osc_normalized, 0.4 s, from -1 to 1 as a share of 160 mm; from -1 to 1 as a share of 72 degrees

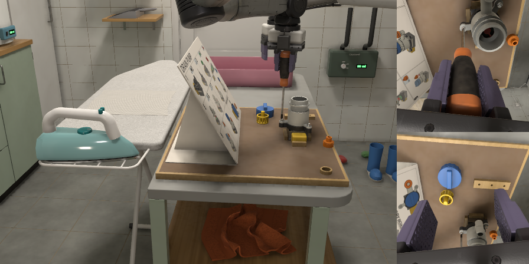R 560 -259 217, 0 0 -100, -52 -85 0, 70. L 389 -98 235, -1 1 -100, -89 -46 0, 29. Base. Camera -378 854 523, 72 -59 -38, -64 -77 -1

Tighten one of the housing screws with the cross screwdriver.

[0.000, 0.000, 0.000, 0.000, 0.000, 0.000, -0.49, -0.005, -0.005, 0.003, -0.001, -0.007, 0.681, 1.00, 0.000, 0.000, 0.000]
